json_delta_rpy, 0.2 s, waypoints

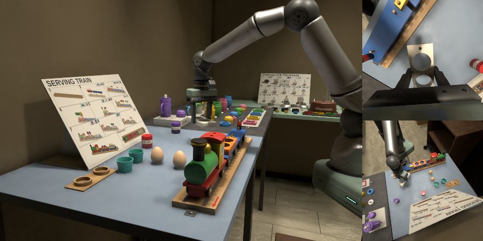R 486 -290 99, 0 0 -100, 97 25 0, 55. Camera 742 759 318, -16 -97 -20, -99 16 1

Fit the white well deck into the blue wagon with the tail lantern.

{"arm": {"position": {"x": -43.8, "y": 27.4, "z": 17.4}, "rotation": {"roll": 0.0, "pitch": 0.4, "yaw": -17.0}, "grip": 0.42}}
